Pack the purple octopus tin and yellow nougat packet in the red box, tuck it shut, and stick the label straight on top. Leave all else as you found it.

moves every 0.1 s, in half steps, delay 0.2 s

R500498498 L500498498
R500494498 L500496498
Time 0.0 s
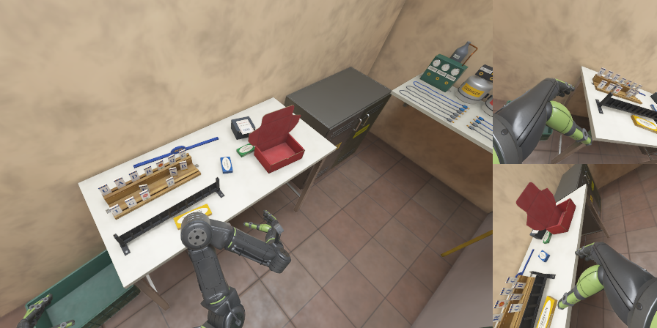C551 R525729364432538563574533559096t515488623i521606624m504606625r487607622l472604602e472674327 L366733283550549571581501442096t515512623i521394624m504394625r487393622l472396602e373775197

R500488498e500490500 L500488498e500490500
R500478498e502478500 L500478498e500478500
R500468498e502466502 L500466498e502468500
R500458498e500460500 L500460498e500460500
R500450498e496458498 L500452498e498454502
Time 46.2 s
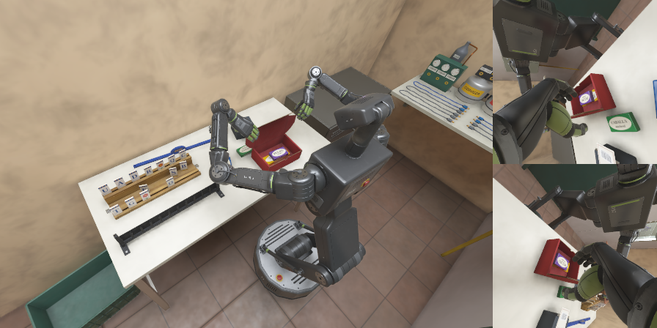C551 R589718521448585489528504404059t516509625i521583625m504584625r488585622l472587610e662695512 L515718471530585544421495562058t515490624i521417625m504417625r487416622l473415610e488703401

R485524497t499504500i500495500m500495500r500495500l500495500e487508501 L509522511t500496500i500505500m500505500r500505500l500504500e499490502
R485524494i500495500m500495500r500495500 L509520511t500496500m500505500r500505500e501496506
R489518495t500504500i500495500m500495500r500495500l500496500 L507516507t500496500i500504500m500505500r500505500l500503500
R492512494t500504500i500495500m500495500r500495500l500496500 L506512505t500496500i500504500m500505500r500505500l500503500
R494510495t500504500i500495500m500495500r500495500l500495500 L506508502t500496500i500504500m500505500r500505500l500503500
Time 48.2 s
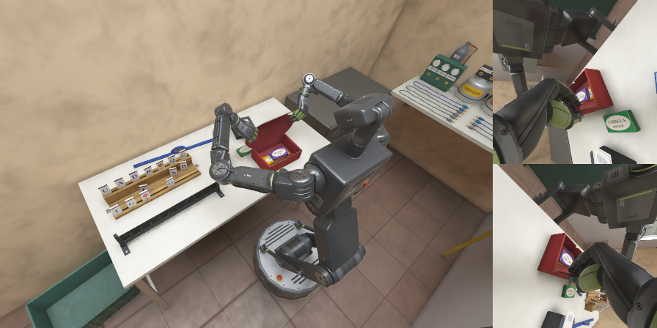C551 R584727520448585489528504404004t515534625i521553626m504553626r488556622l472557609e660697512 L518727475530585544422495562007t515467625i521442625m504447626r487446623l472439610e488702402

R502498494499506502500t502522491i500492495m501494496r500495498 L505498496501496498500i500506500l500505500
R504498488499512502500t502523491i499491496m501494497r501495498 L510498493501488496500t501492498i499503499m500502499l500507499
R508498479496522502500t502522491i499490496m500492497r501496498l501498499 L518498486501478496500t502483495i499506497m500504498r501501500
R507500470493532503500m500493497r501496498l501498499 L524500480500468493500t502476492i499508495m500506497r501502499
R507500466491536506500 L527500480501464491500t502477491i500507496m501507496r501503499l501501500
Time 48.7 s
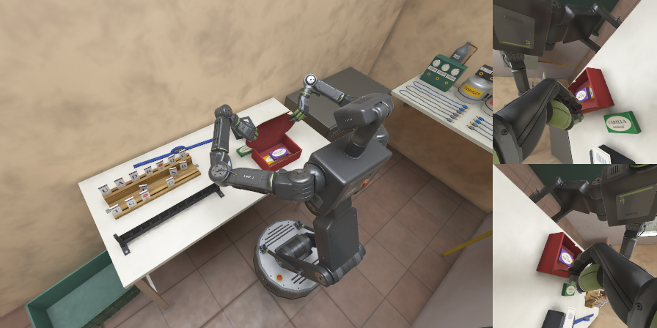C551 R584727518446584493519504402000t515537624i520550624m504552625r488552622l472551610e665698511 L520727474527584547416497555001t515466624i521450625m504450625r487446621l472449609e487704397

R505500466491538506500r500497499 L527500483503464490500i500507497m501508496r500502499l502502500
R502502467491538506500r500498499 L525500486504464488500t501480492m501509496l502502499
R501502468491536509500 L524502488504464488500l502503499
R498502469490534510500 L527502490507464487500i499509496m501509495
R495502469491534513500 L530502492508466486500
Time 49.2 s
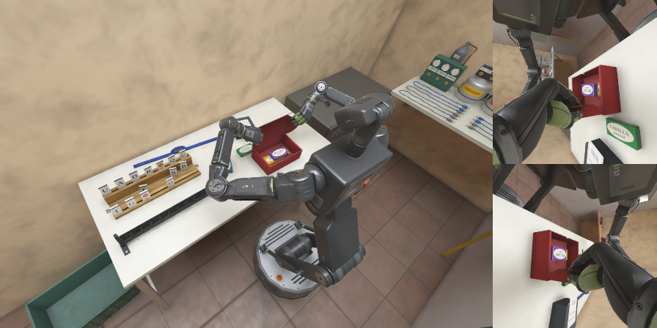C551 R585727511442582505487497401000t516538624i521550625m504551625r487551622l472551610e678700506 L526727471518581556404503527000t516463623i521450624m504450626r488448621l472449610e486707385

R493500468491534516500 L529502494509466487500
R491500469491534516500 L528502498511466485500
R487500471490532517500t500520492i499488494l502498499 L529502501513468485500
R484500474490530520500 L529502504516468485500
R480500476494530523500 L530502507519470484500t499482493l502504498
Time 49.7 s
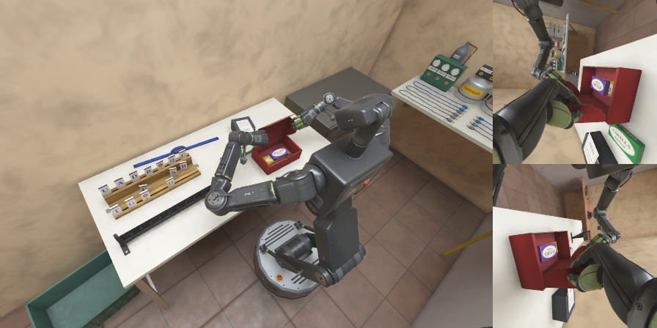C551 R583728503436574520455484412000t517539624i521552625m504551625r488551621l472551610e693701498 L534728470506574567402515492000t517462623i522449624m505450625r488448620l472449610e486711369

R479500478496530522500 L527502510519472487500i498512495
R481498479498526520500t499519492i498486494m500496498l502498499 L525502510515476489500
R483498483497518518500 L520500510514482491500i497513494m499506496l503502499
R488496489497508510500 L514498505509492494500
hold
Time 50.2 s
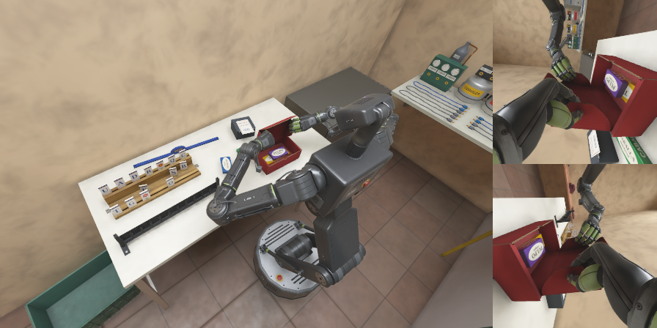C551 R578728499431564534438472427000t516537624i520554625m504550625r488550621l472551609e699701494 L539728473495564576409528470000t517463623i522447625m505452625r488448620l472451609e489715363

R495496494500498503500 L506498502504502498500
hold
hold
R497504490509496509500 L510504497511502505500
R499510487517496515500 L512512494519502511500
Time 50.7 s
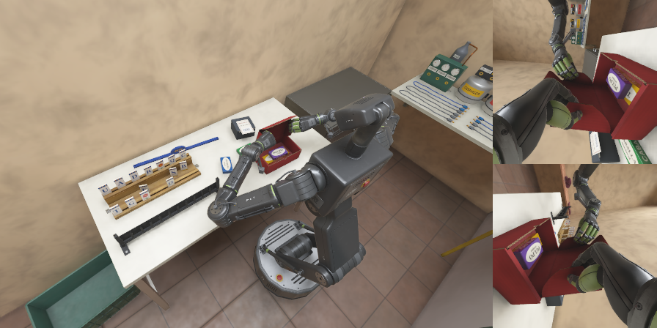C551 R578728499431563535436471429000t516537624i519554625m504549625r488550621l472551609e699701494 L540728473494563577410529469000t515463623i519447625m503452625r488448620l472450609e489715363

R504516481523496516500i500484493m501498499r500499500l503499499 L515518489524504515500
R509520477529494518500 L516524485527506517500
R512524477530492517500 L515528479526508522500t499482494i500515494l504502499
R512526477531490515500 L515530476525510523500
R514528478531488512500t500520493r500499499l501500499 L512532477522512524500
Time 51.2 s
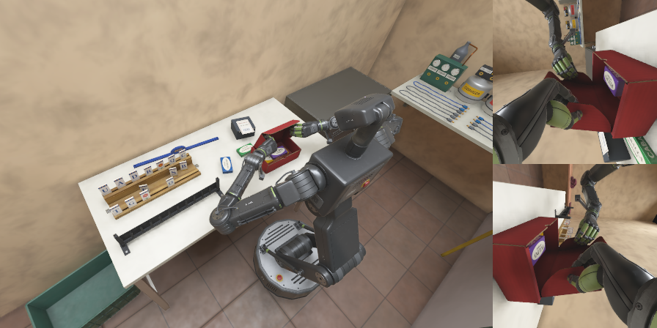C551 R580732496424547545441478422000t515537624i518553625m504550625r488549621l473552609e703702490 L541732470488547587406522475000t515463623i519447625m503452625r488448620l472450609e492718357

R516530482530488509500 L508534476521512525500m502505497l502501499
R518530488531488508500 L504534478519512528500
R519530491533488506500 L501532481514510528500
R515526493528490503500 L501528486511510525500
R511520495522492501500e503532465 L499524487509508521500
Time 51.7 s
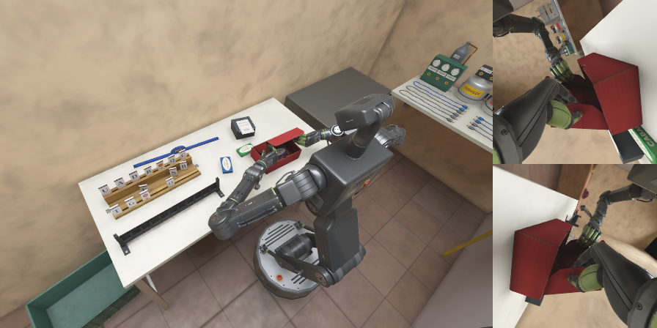C551 R586740493417526549449500414000t515538624i518553625m504550625r487550621l473553609e709714476 L543741463487525596401501486000t515463624i518449625m505451625r488448620l472449609e491712350

R507512497512494501500e500526473 L499514494
R501504498504496501500
R498500499t500519492l500499500
Ll500501499
Rt500514494i502488495
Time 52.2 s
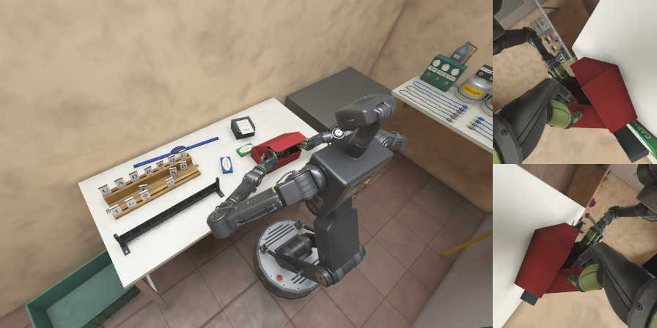C551 R587743492415520549452509413000t515538624i518552625m504551625r487550621l472553609e710718472 L542743462488520597401492489000t515463624i518449625m505451625r488448620l472449609e490709350

Rt500505499i501496499m500499500r500499500l501500500
Rt500499500i499501500m500501500r500501500l500501500
Rt500497500i498503500m500504500r500504500l500502500
Rt500496500i499505500m500506500r499507501l500505500
Rt500483500i500516500m500520501r500517501l500515500
Rt500467499i501526500m500530500r500527501l499524501
Rt500457498i502534501m500532500r500533501l500535498
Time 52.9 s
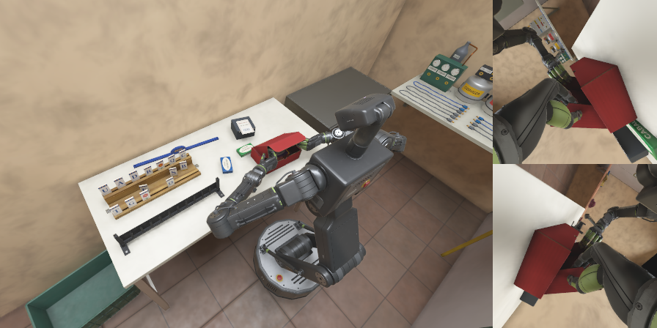C551 R587743492415520548453508412005t515535624i518555625m504554625r487554621l473555609e710718471 L542743462488520597401492489000t515463624i518449625m505451625r488448620l472449609e490709350

Rt500464498i502537499m500533500r501540500l498532495
Rt500482499m500522500r501524501l501522494
Ri501514498m500517499r501516498l501511495
Rt500501500l501506497
Ri501501500r500504499l500504498
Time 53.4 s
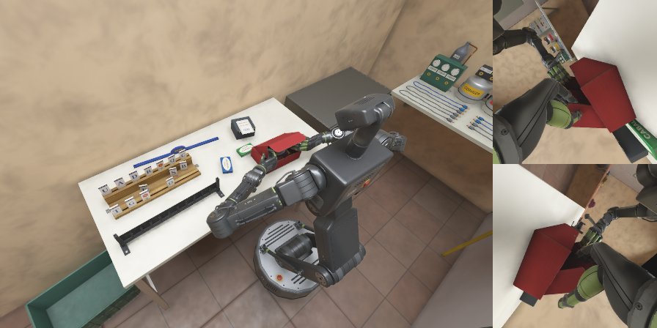C551 R587743492415520548453509412096t515487623i520601625m504598627r487601623l471598606e710718472 L542744462488520597401492490000t514463624i518449625m505451625r488448620l472449609e490709350

Rt500499500 Lt500483494i501514493l500501500
hold
hold
hold
hold
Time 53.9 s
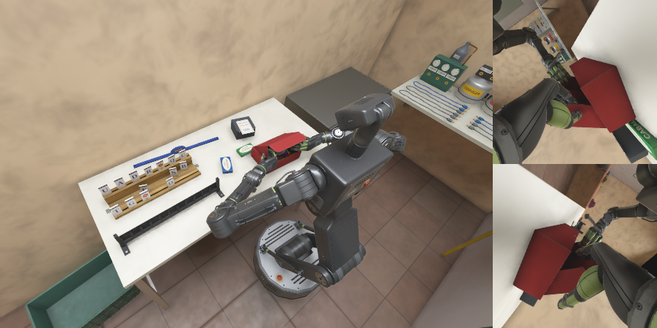C551 R587743492415520548453509412096t515488623i521606624m504606625r488607622l472604603e710718472 L542744462488520597401492490000t514463624i517449624m505451625r488448620l471448609e490709350

R501498498
R502498497
R509498494e506504485
R529496484498500499500e520502462
R548494478495500496500e534492446
R567484499484500491500e539478447
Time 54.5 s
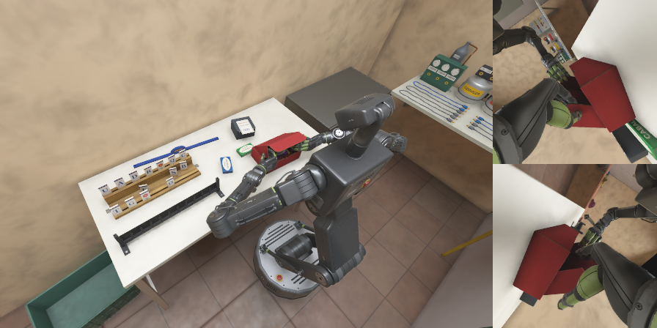C551 R590743491415521548453508412096t515487623i521606624m504606625r488607622l472604602e712718467 L542744462488520597401492490000t514463624i517449624m505451625r488448620l471448609e490709350

R577476526475500484500e531470461
R561472535468500482500e522462494
R533472529466500483500
R512474524466500483500 Lt500483494l500502500
R499472519467502484500
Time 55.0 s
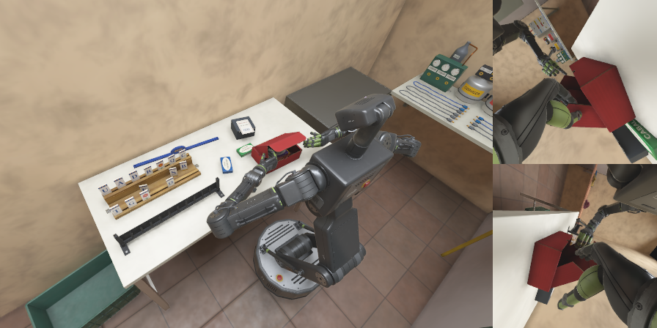C551 R605739494418540541454496412096t515487623i521606624m504606625r488607622l472604602e719712460 L543744462488520597401492490000t514463624i517449624m505451625r488448620l471449609e489709350

R493472517467502484500 L501500498
R491470516467502484500e485438558 Ll500503499
R491468513469504485500
R489470512472506484500e482452542
R487470511472506484500e482482532
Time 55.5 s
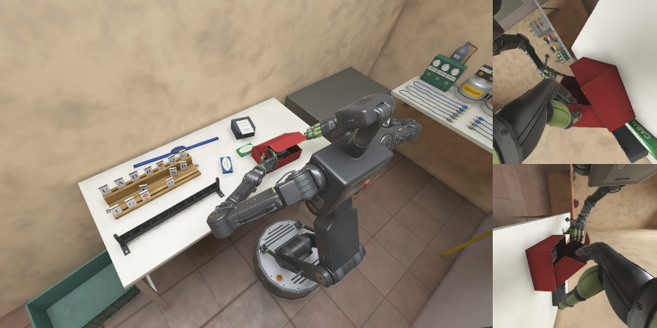C551 R605732498427563526450476417096t515487623i521606624m504606625r488607622l472604602e717697474 L542744462488520597401492489000t514463624i517449624m505451625r488448620l470450609e490709350

R487468508473508486500e483512520
R486468505473510486500
R483468503472510484500 Ll502503499
R480468500469510485500
R480468498469512485500
